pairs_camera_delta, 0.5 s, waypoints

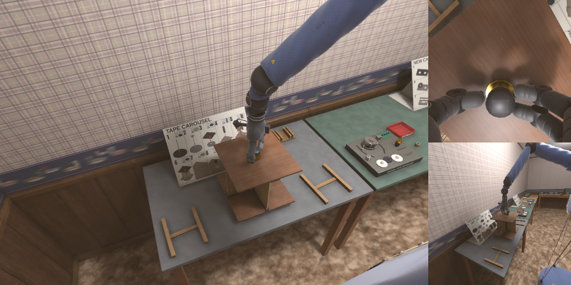R 163 43 1024, 7 73 69, 34 -66 67, 39, tips 0 -32 159, 15 29 160, -15 29 160. Base. Camera 1017, -8 -72 -68

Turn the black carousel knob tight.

position x=+0 y=+0 z=+0 grip=-23 thumb thumb_x=+0 thumb_y=+9 thumb_z=-3 index index_x=+0 index_y=-10 index_z=-3 middle middle_x=+0 middle_y=-9 middle_z=-3 | base forward=+0 left=+0 turn_left=+0.0
